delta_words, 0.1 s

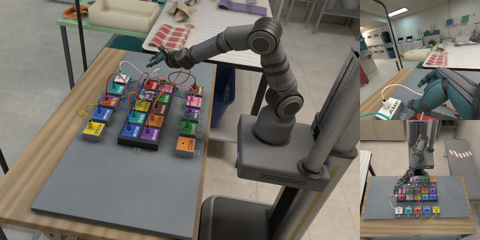R -68 631 1131, -79 59 14, 17 -1 99, 23, tips 13 15 105, 13 64 105, 5 36 62. Base. Camera 780, 6 63 77, 100 -9 0

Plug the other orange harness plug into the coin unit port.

R right 56 down 44 away 43 tipnear 4 cw 16 tipright 3 close 1t500500500m500500501 B500500500
